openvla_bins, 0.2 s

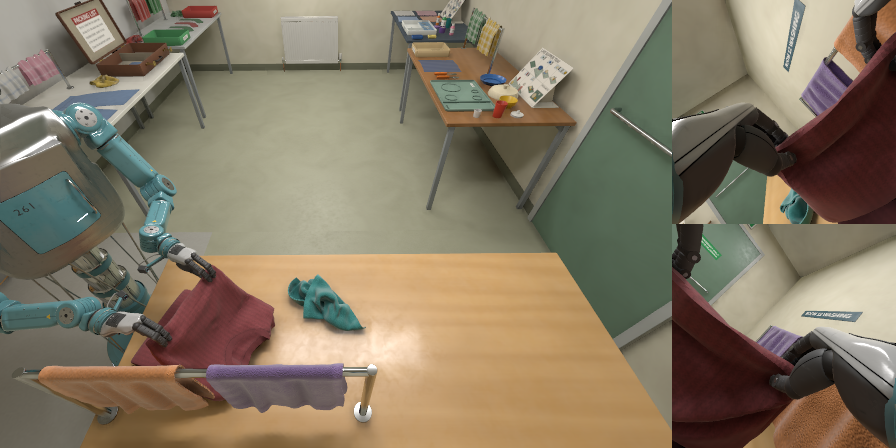R -441 297 783, 69 63 35, 66 -36 -66, 4, tips 18 39 123, 21 58 125, 5 57 124. L -383 161 914, 65 70 28, -62 29 73, 4, tips 14 -38 123, 20 -57 125, 4 -58 125. Base. Camera 1793, -1 -70 -72

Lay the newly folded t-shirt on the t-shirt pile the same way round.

120 130 134 127 127 126 0 128 128 128 128 128 128 128 128 128 121 130 134 127 129 127 0 128 128 128 128 128 128 128 128 128 128 128 128
